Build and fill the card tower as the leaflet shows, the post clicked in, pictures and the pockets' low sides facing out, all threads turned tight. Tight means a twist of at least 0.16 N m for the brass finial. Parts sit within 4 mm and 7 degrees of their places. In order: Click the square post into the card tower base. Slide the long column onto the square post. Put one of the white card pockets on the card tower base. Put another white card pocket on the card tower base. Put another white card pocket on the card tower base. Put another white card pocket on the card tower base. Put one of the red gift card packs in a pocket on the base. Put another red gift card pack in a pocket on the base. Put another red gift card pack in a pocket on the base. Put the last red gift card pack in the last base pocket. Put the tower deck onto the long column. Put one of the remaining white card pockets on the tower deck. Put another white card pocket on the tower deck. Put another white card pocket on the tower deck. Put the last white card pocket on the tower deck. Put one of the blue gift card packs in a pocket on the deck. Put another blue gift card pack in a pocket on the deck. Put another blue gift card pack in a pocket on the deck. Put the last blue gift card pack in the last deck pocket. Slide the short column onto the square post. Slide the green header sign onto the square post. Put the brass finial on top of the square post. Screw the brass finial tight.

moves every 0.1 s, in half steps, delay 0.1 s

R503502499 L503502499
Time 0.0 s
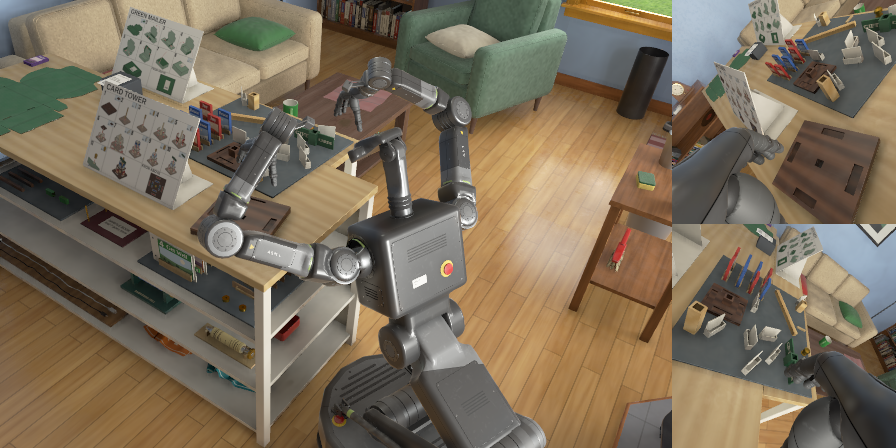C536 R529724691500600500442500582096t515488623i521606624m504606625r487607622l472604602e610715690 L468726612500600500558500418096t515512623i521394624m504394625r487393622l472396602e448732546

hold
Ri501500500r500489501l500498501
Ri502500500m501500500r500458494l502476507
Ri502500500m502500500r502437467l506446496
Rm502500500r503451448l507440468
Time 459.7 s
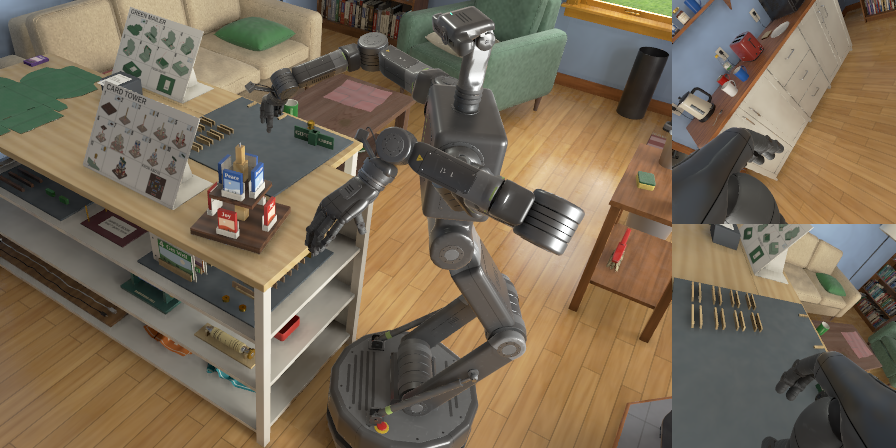C536 R464746719491600498478500598047t514516625i524577625m506578626r490541566l479539560e547681722 L515688497500600500590500544096t515512623i521394624m504394625r487393622l472396602e606654469

R566540592501540494500e531510519
R572540588500538496500e535510520
R574540587500538496500e537506519
R576542583501538494500
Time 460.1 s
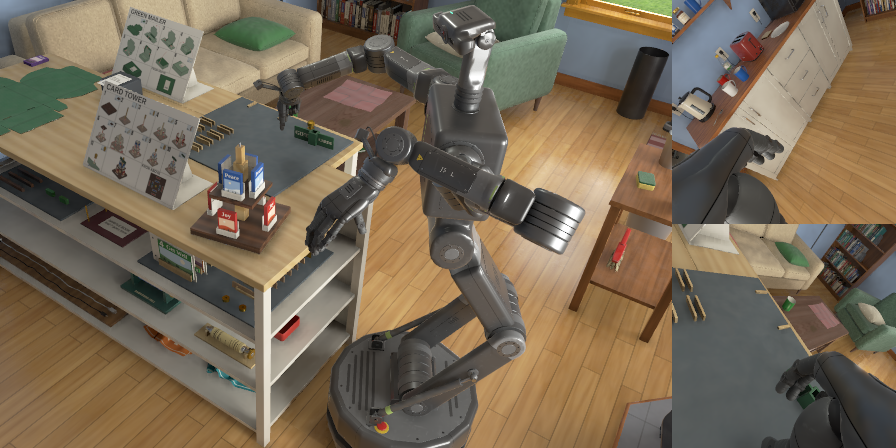C536 R477754737494600500505500600047t514516625i524577625m506578626r490541566l479539560e553683726 L515688497500600500590500544096t515512623i521394624m504394625r487393622l472396602e606653469

R576540583500538496500
R577542582498538495500
R572542577498536495500
R565542569498532495500
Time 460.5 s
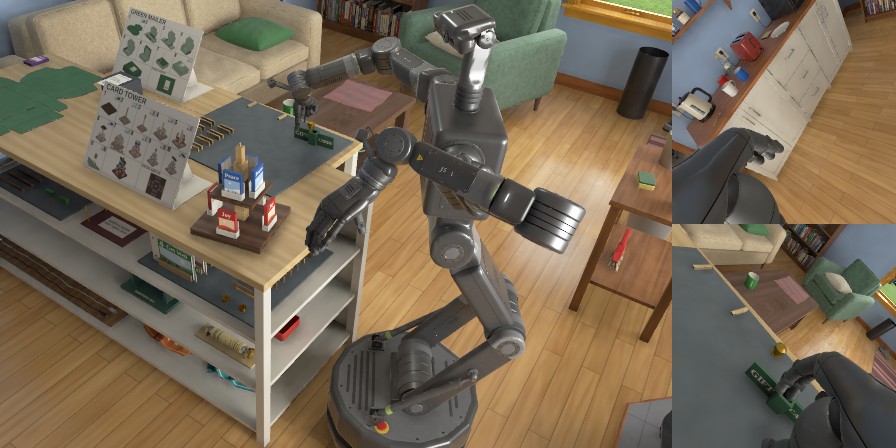C536 R492762754497600501530500595047t514516625i524577625m506578626r490541566l479539560e560686729 L515688497500600500590500544096t515512623i521394624m504394625r487393622l472396602e606653469

R550540554499524497500
R534536536501516498500
R517526516501508498500
hold
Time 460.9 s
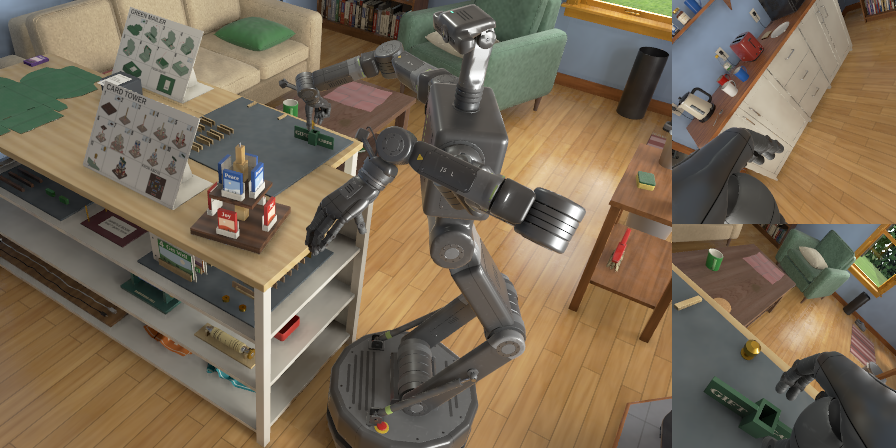C536 R502769764499600500546501589047t514516625i524577625m506578626r490541566l479539560e562689730 L515688497500600500590500544096t515512623i521394624m504394625r487393622l472396602e606653469

R499504502
hold
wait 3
R499502497
R497502497
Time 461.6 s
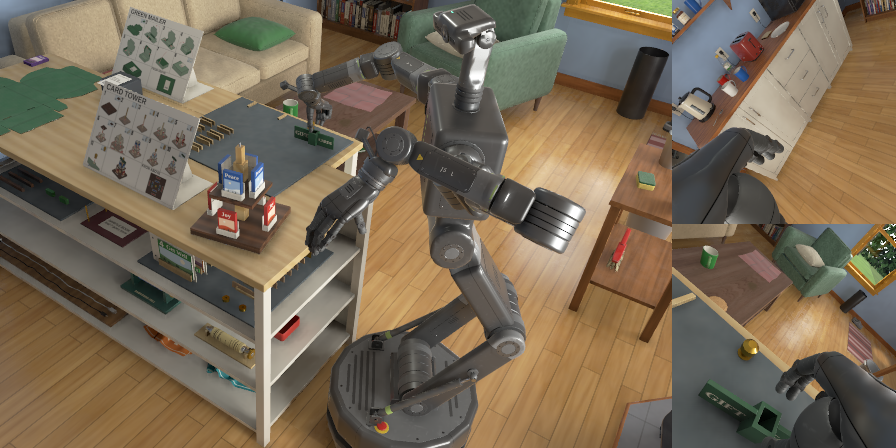C536 R504771766500600500548500588047t514516625i524577625m506578626r490541566l479539560e562690729 L515688497500600500590500544096t515512623i521394624m504394625r487393622l472396602e606653469

hold
hold
hold
R500512500
R500522500500502500500
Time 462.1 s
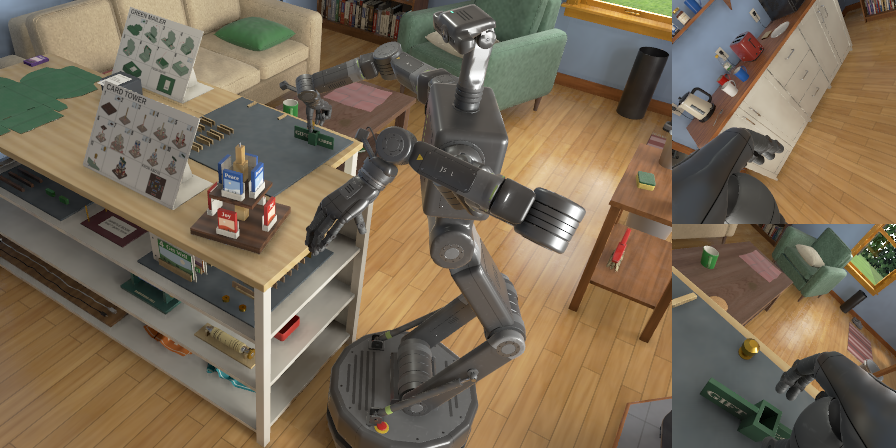C536 R503771765500600500548500588047t514516625i524577625m506578626r490541566l479539560e561690729 L515688497500600500590500544096t515512623i521394624m504394625r487393622l472396602e606653469

R498532499
R496536498
R498534499e485508493
R500526500
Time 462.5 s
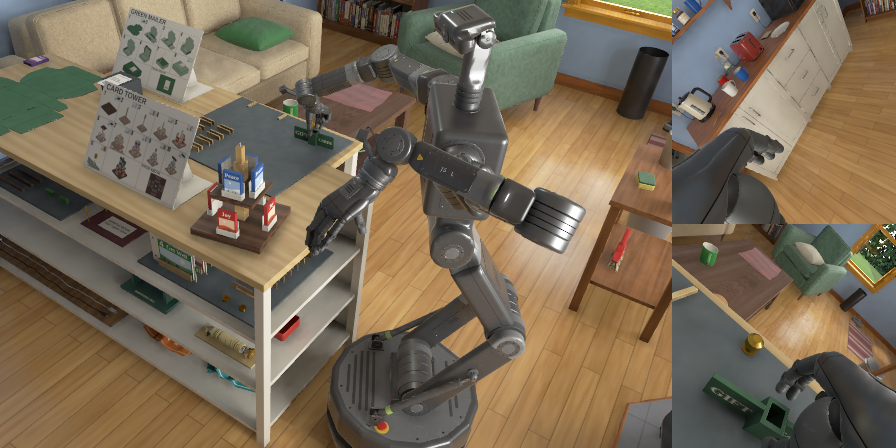C536 R503776765500600500549500587047t514516625i524577625m506578626r490541566l479539560e559692728 L515688497500600500590500544096t515512623i521394624m504394625r487393622l472396602e606653469

R500514500
R500506500
hold
Rt501504500i500497500m500496500
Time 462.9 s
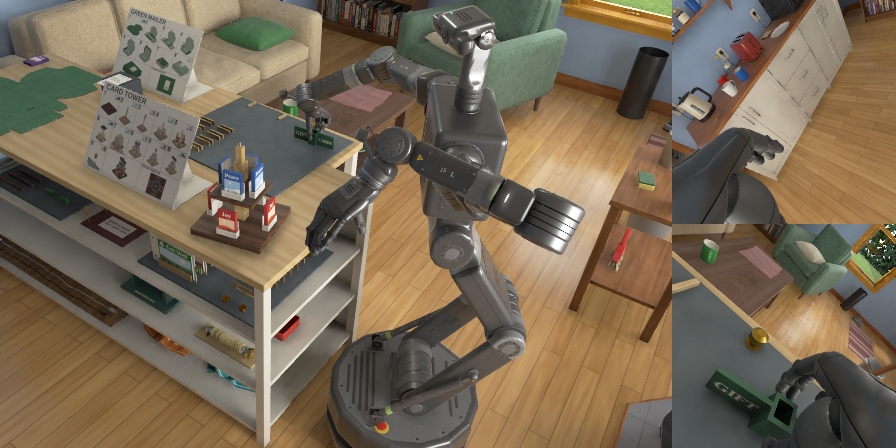C536 R503779766500600500549500587047t514516625i524577625m506578626r490541566l479539560e558693727 L515688497500600500590500544096t515512623i521394624m504394625r487393622l472396602e606653469

Rt501506500i500495500m500494500
Rt500506500i500495500m500494500
Rt500505500i500495500m500494500
Rt500505499i500495500m500494499
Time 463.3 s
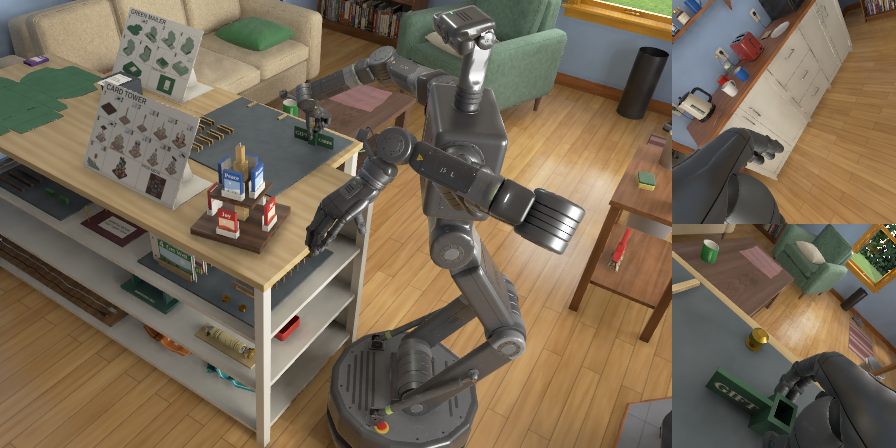C536 R503779766500600500549500587036t515521625i524572625m506572626r490541566l479539560e558693727 L515688497500600500590500544096t515512623i521394624m504394625r487393622l472396602e606653469

Rt500505499i500495500m500494499
Rt500505500i500495500m500497500
Rt500501500i499500500m500499500
Rt500506499i499498500m500498499l500500499
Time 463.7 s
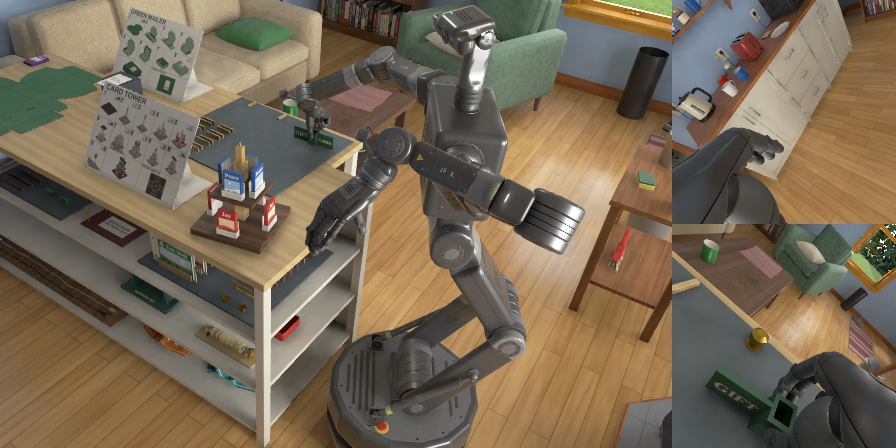C536 R503779766500600500549500587029t515524625i524568626m506568626r490541566l479539560e558693727 L515688497500600500590500544096t515512623i521394624m504394625r487393622l472396602e606653469

Rt501511497i499496499m500495498r500500497l501500497
Rt501513496i499494498m500494497
Rt501512497r500500497l501501497
Rt501513497i499493498m499492498r500500497l501500497
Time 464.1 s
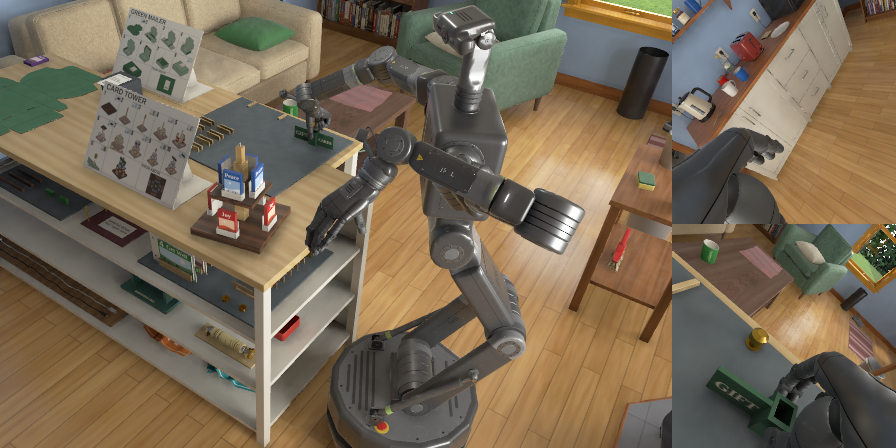C536 R503779766500600500549500587028t515525624i523568625m506568625r490541563l479539557e558693727 L515688497500600500590500544096t515512623i521394624m504394625r487393622l472396602e606653469

Rl500500498
Ri500493499r500500497l500500498
hold
Rm500493498r500501497l500501498
hold
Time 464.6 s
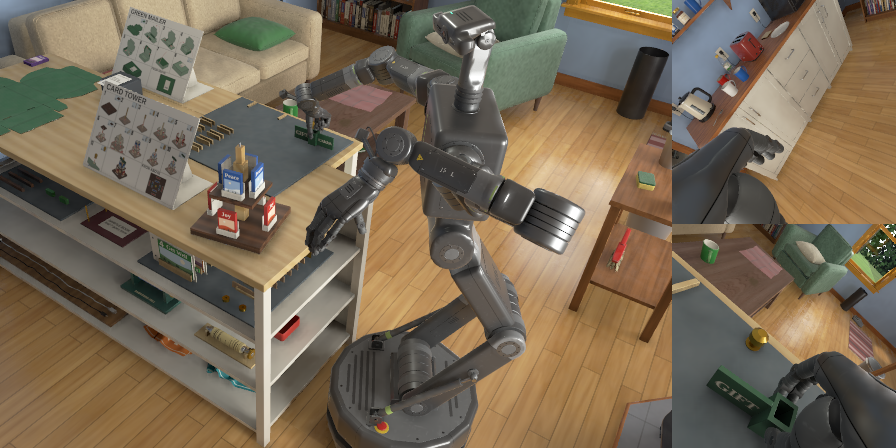C536 R503779766500600500549500587027t515525624i524568625m506567625r490540559l479539554e558693727 L515688497500600500590500544096t515512623i521394624m504394625r487393622l472396602e606653469

R497494497500498500500
R497482492500494500500t500514497r499501498l500501499
R492470483500488500500
R487464470501478498500
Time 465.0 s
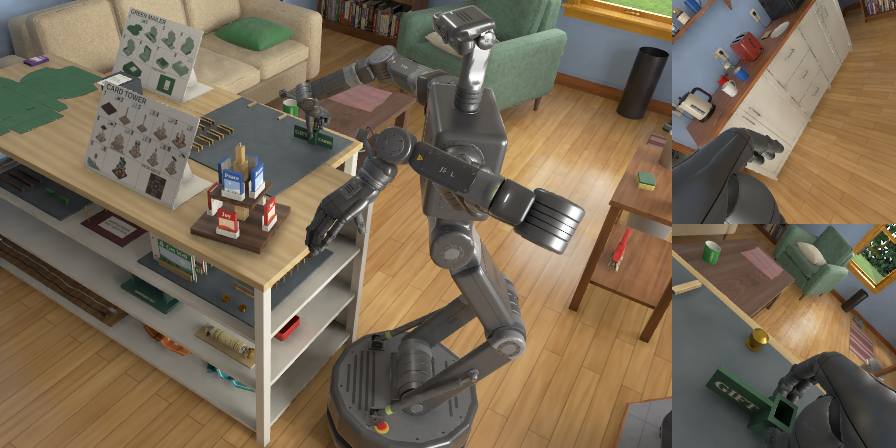C536 R503778765500600500547500588027t515525624i524567625m506567626r490541557l479540552e559692728 L515688497500600500590500544096t515512623i521394624m504394625r487393622l472396602e606653469

R482464459501468498500
R479464451501462498500
R480466449501460498500
R479468446501460498500
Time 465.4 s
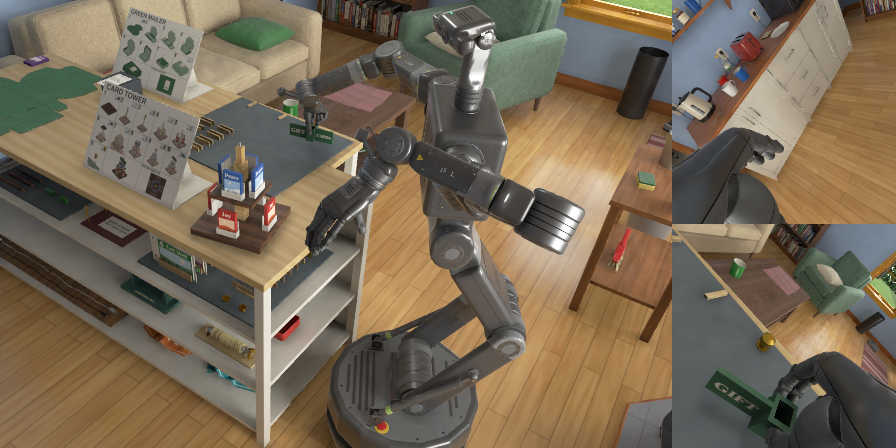C536 R500770758501600501529499596027t515525624i524567625m506567626r490542556l478541552e563689730 L515688497500600500590500544096t515512623i521394624m504394625r487393622l472396602e606653469

R479470446501460498500
R477472445502460496500e507482503
R477472445502460496500
R477472445501460498500
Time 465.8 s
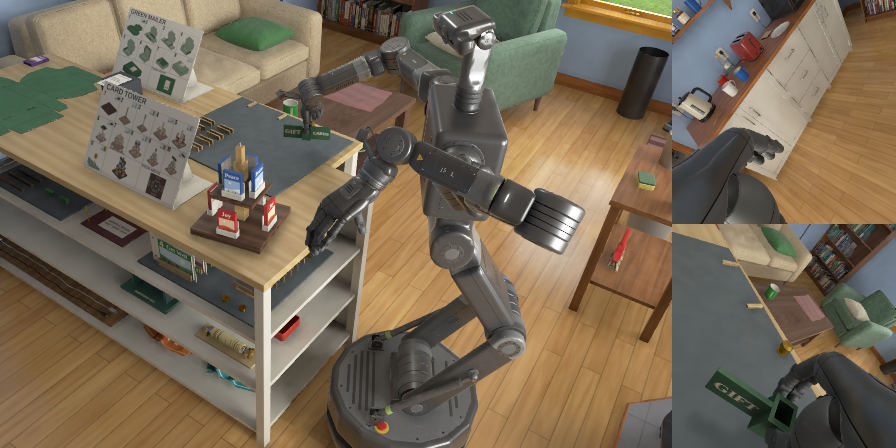C536 R496764747502600502502498600027t515525624i524567625m506567626r490542556l478541552e566686731 L515688497500600500590500544096t515512623i521394624m504394625r487393622l472396602e606653469

R479472446501460498500
R478472448503460499500
R479472446503460499500
R479472446503460499500
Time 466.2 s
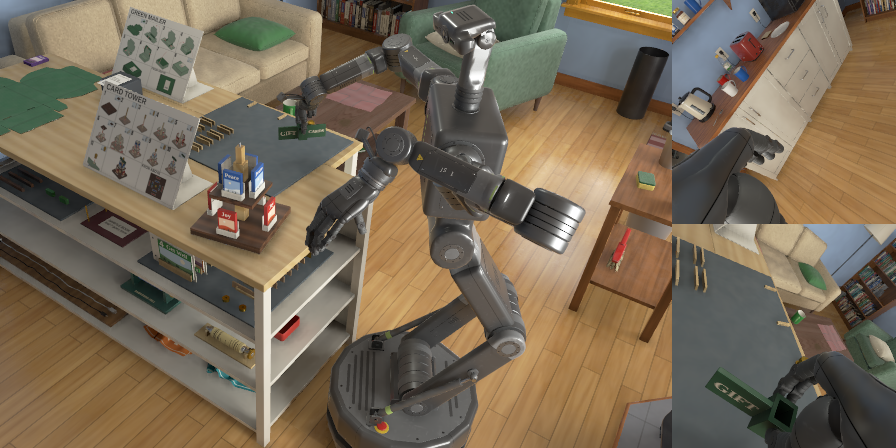C536 R492758736503600504475496597027t515525624i524567625m506567626r490542556l478541552e568684732 L515688497500600500590500544096t515512623i521394624m504394625r487393622l472396602e606653469

R479472446501460498500
R479472446501460498500
R479472446502460501500
R478472448502460501500
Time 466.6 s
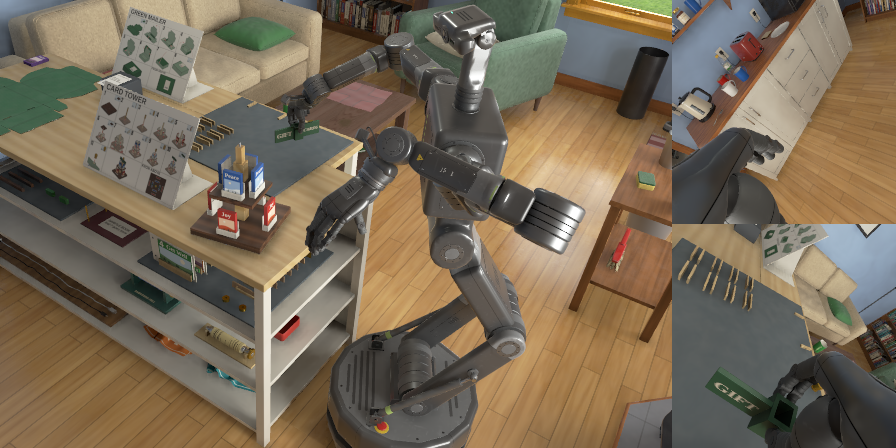C536 R487752726502600507449495586027t515525624i524567625m506567626r490542556l478541552e569682732 L515688497500600500590500544096t515512623i521394624m504394625r487393622l472396602e606653469

R478472448502460501500e498486499
R479472446503460499500
R479472446503460499500
R479474446502460501500
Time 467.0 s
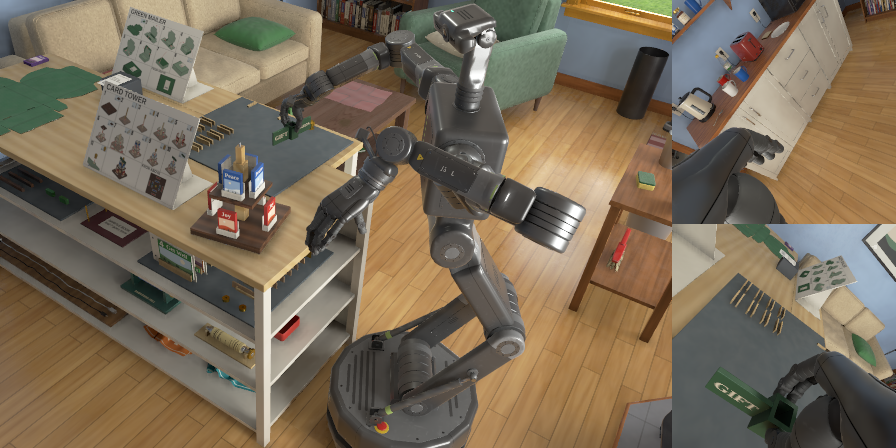C536 R483745715500600509427494569027t515525624i524567625m506567626r490542556l478541552e568680732 L515688497500600500590500544096t515512623i521394624m504394625r487393622l472396602e606652469

R480472447502460501500
R480472449502460501500
R479470446502460501500
R479472446502460501500t502513497m500493497r500501499l500501499
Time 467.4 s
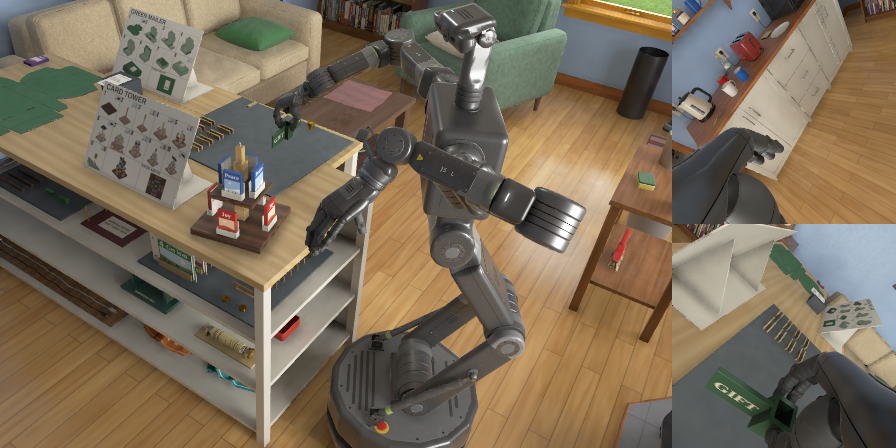C536 R479740705497599510411493546027t515525624i524567625m506567626r490542556l478541552e567679732 L515688497500600500590500544096t515512623i521394624m504394625r487393622l472396602e606652469

R479472446502460501500
R478472448502460501500e489484495
R478472448501460503500e487484494
R480472449501462503500e487486494
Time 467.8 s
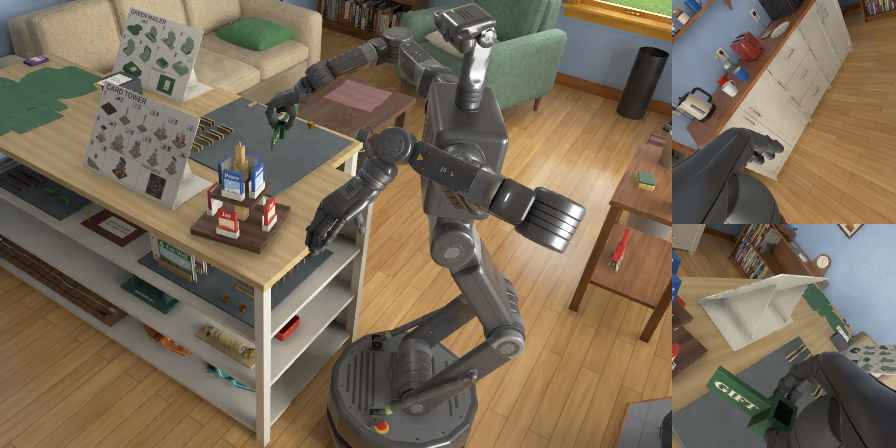C536 R475733694494599510402492519027t516525624i524567625m506567625r490543555l478542551e565677731 L515688497500600500590500544096t515512623i521394624m504394625r487393622l472396602e606653469

R480472449501460503500e485488493
R480472449502460501500e484486492
R478472448502460501500e477482487
R479474446501462503500
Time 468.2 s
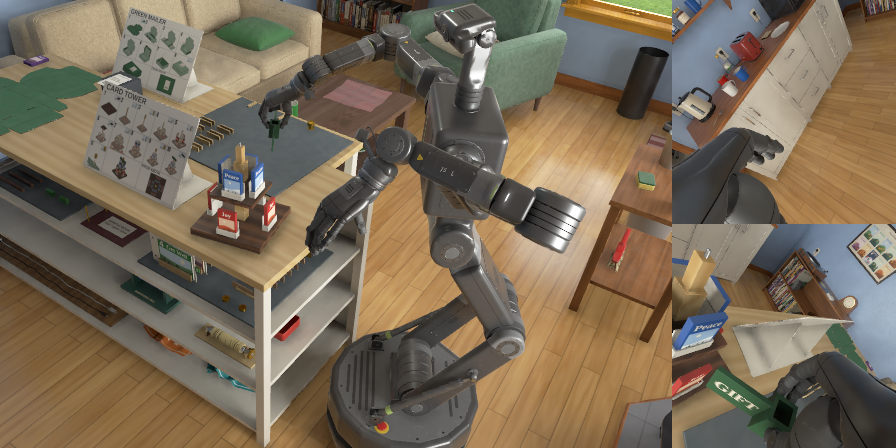C536 R471727683489599509401490492027t516525624i524567625m506567625r490543555l478542551e562674729 L515688497500600500590500544096t515512623i521394624m504394625r487393622l472396602e606653469

R480472449501460503500
R480470449499460502500
R480470449499460502500
R480472449501460503500
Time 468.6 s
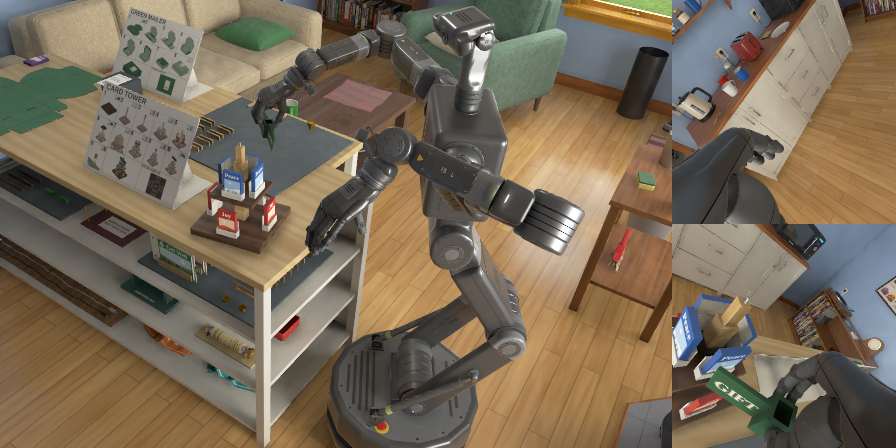C536 R466722673486599507407489465027t516525624i524567625m506567625r490543555l478542551e557671727 L515688497500600500590500544096t515512623i521394624m504394625r487393622l472396602e606654469

R480472449501460503500
R478474448501460503500
R478472448499460502500
R480472449499460502500
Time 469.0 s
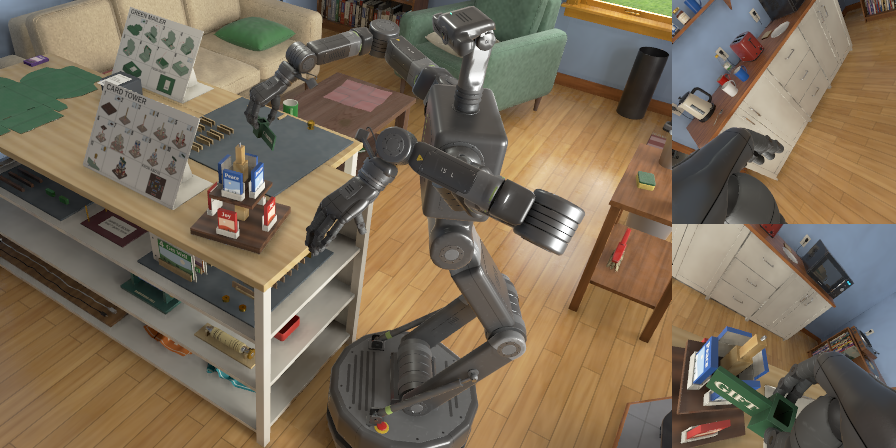C536 R462715662483599503420488442027t516525624i524567625m506567625r490543555l478542551e551670723 L515688497500600500590500544096t515512623i521394624m504394625r487393622l472396602e606654469

R480472449498460504500
R480474449500460504500t500514497e461498471
R479476451500460504500e455496464
R479476451501460503500
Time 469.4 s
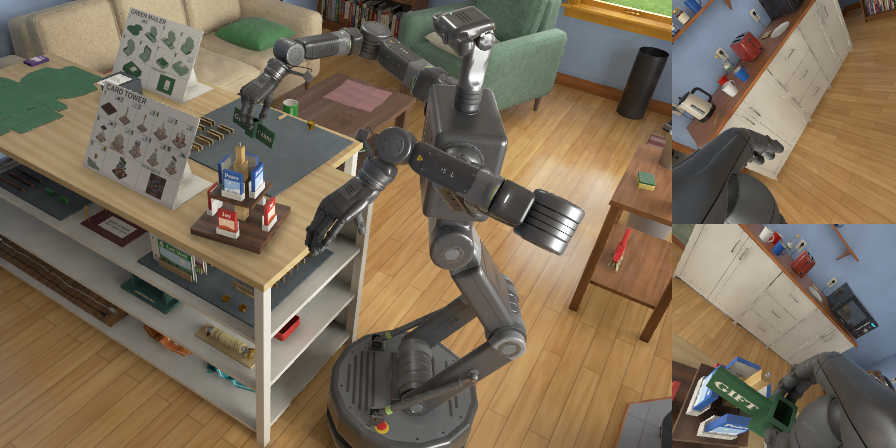C536 R458710652481598498439487422027t516525624i524567625m506567625r490543555l478542551e543670718 L515688497500600500590500544096t515512623i521394624m504394625r487393622l472396602e606653469

R480482451499462502500
R481482454499466502500
R485494465499472502500
R490504478499480502500
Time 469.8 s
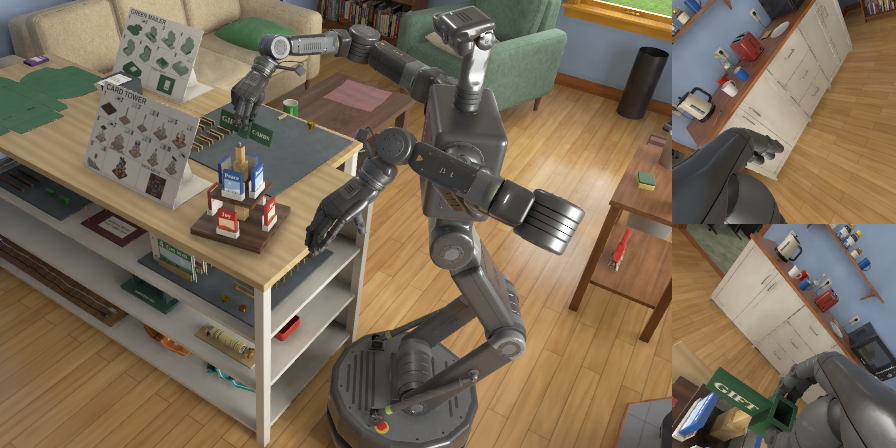C536 R454705642481598493461486409027t515525624i524567625m506567625r490543555l478542551e534671710 L515688497500600500590500544096t515512623i521394624m504394625r487393622l472396602e606654469

R494510489
hold
hold
R501502503500500500500
